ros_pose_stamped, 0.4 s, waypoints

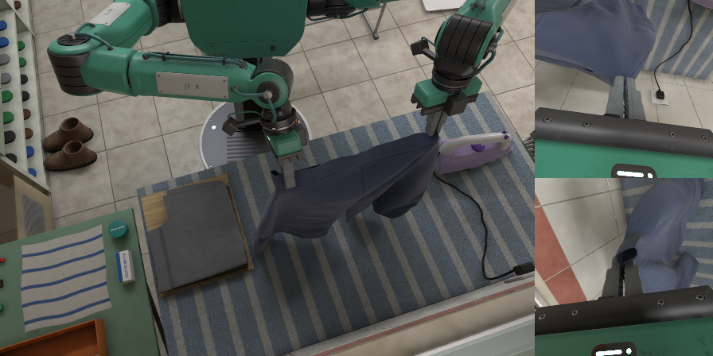R 634 75 1287, 56 13 -82, -80 -18 -57, 4. L 547 381 1314, 26 6 -96, -23 97 0, 3. Base. Camera 934 19 2037, -38 2 -93, 6 100 -1
right_pose: {position: {x: 0.6342, y: 0.0748, z: 1.2870}, orientation: {x: -0.747, y: 0.593, z: -0.185, w: 0.236}}
right_gripper: {position: 0.0039}
left_pose: {position: {x: 0.5466, y: 0.3811, z: 1.3144}, orientation: {x: -0.117, y: 0.984, z: 0.016, w: 0.132}}
left_gripper: {position: 0.0030}
base: {forward: 0.0000, left: 0.0000, turn_left: 0.000}

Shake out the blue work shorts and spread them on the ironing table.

right_pose: {position: {x: 0.6341, y: 0.0745, z: 1.2874}, orientation: {x: -0.747, y: 0.594, z: -0.185, w: 0.236}}
right_gripper: {position: 0.0055}
left_pose: {position: {x: 0.5464, y: 0.3810, z: 1.3147}, orientation: {x: -0.116, y: 0.984, z: 0.017, w: 0.133}}
left_gripper: {position: 0.0032}
base: {forward: 0.0001, left: -0.0001, turn_left: 0.000}
